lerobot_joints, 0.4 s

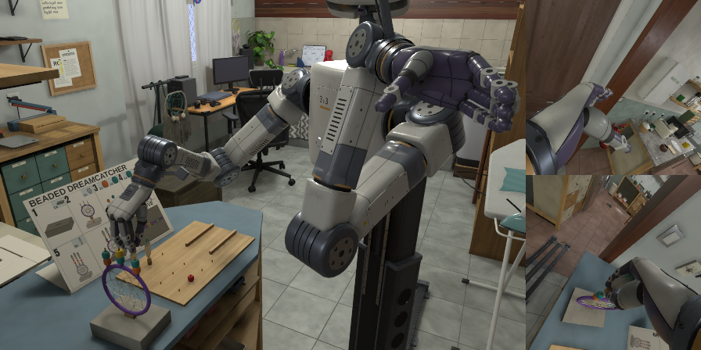R joints 39 23 -31 100 33 -80 12, 615 -127 1109, 5 2 -100, 91 40 5, 4, tips 15 37 124, 25 57 126, 6 54 125, -10 43 56, -22 42 51. L joints 61 6 4 139 -70 -106 54, 383 452 1522, 77 56 -30, 55 -82 -13, 96, tips 15 12 123, 21 -106 124, 4 -106 125, -13 -107 122, -28 -104 102. Torso joints 890. Base. Camera 764 723 1620, -47 -79 -39, -86 51 -1
{"right_j1.pos": 38.6, "right_j2.pos": 23.3, "right_j3.pos": -30.8, "right_j4.pos": 99.7, "right_j5.pos": 33.2, "right_j6.pos": -80.4, "right_j7.pos": 12.1, "right_grip.pos": 4, "right_thumb_x.pos": 14.8, "right_thumb_y.pos": 36.7, "right_thumb_z.pos": 124.4, "right_index_x.pos": 24.6, "right_index_y.pos": 56.8, "right_index_z.pos": 126.5, "right_middle_x.pos": 5.7, "right_middle_y.pos": 54.2, "right_middle_z.pos": 124.7, "right_ring_x.pos": -9.9, "right_ring_y.pos": 42.9, "right_ring_z.pos": 55.8, "right_little_x.pos": -21.8, "right_little_y.pos": 41.5, "right_little_z.pos": 50.7, "left_j1.pos": 61.2, "left_j2.pos": 5.7, "left_j3.pos": 4.5, "left_j4.pos": 138.7, "left_j5.pos": -70.0, "left_j6.pos": -105.7, "left_j7.pos": 54.1, "left_grip.pos": 100, "left_thumb_x.pos": 15.0, "left_thumb_y.pos": 12.0, "left_thumb_z.pos": 123.1, "left_index_x.pos": 21.1, "left_index_y.pos": -105.6, "left_index_z.pos": 124.2, "left_middle_x.pos": 4.0, "left_middle_y.pos": -106.2, "left_middle_z.pos": 125.3, "left_ring_x.pos": -12.6, "left_ring_y.pos": -106.9, "left_ring_z.pos": 121.5, "left_little_x.pos": -28.2, "left_little_y.pos": -104.4, "left_little_z.pos": 102.2, "t1.pos": 889.8, "forward.pos": 0.0, "left.pos": 0.0, "turn_left.pos": 0.0}

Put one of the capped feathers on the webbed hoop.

{"right_j1.pos": 37.2, "right_j2.pos": 24.3, "right_j3.pos": -29.3, "right_j4.pos": 99.0, "right_j5.pos": 37.3, "right_j6.pos": -77.5, "right_j7.pos": 8.8, "right_grip.pos": 0, "right_thumb_x.pos": 18.1, "right_thumb_y.pos": 51.5, "right_thumb_z.pos": 119.5, "right_index_x.pos": 21.7, "right_index_y.pos": 45.0, "right_index_z.pos": 122.3, "right_middle_x.pos": 5.6, "right_middle_y.pos": 50.5, "right_middle_z.pos": 123.0, "right_ring_x.pos": -10.1, "right_ring_y.pos": 43.2, "right_ring_z.pos": 55.7, "right_little_x.pos": -21.4, "right_little_y.pos": 41.2, "right_little_z.pos": 51.4, "left_j1.pos": 61.3, "left_j2.pos": 5.7, "left_j3.pos": 4.3, "left_j4.pos": 138.7, "left_j5.pos": -70.2, "left_j6.pos": -105.8, "left_j7.pos": 54.0, "left_grip.pos": 100, "left_thumb_x.pos": 15.0, "left_thumb_y.pos": 12.0, "left_thumb_z.pos": 123.1, "left_index_x.pos": 21.1, "left_index_y.pos": -105.6, "left_index_z.pos": 124.2, "left_middle_x.pos": 4.0, "left_middle_y.pos": -106.2, "left_middle_z.pos": 125.3, "left_ring_x.pos": -12.6, "left_ring_y.pos": -106.9, "left_ring_z.pos": 121.5, "left_little_x.pos": -28.2, "left_little_y.pos": -104.4, "left_little_z.pos": 102.2, "t1.pos": 889.8, "forward.pos": -0.1, "left.pos": 0.0, "turn_left.pos": 0.0}
